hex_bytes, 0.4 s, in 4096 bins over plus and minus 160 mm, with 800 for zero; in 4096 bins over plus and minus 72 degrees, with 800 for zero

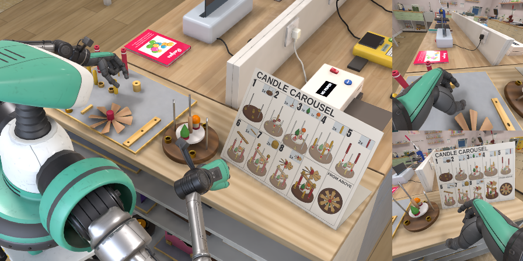R 19 1154 1093, -27 74 61, 91 -1 42, 51, tips 15 1 124, 15 92 126, 6 44 74, -10 40 66, -21 39 60. L -256 1169 1524, 56 77 -32, -48 -1 -88, 23, tips 15 -21 124, 15 -73 126, 6 -44 74, -10 -40 66, -21 -39 60. Base. Camera 1277, 0 68 74, 100 1 0

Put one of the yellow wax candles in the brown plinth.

80080080080080080077B8008008008008008008008008008008008008008008005B56C865678F80B8A3C36800800800800800800800800800800800800800800800800800800
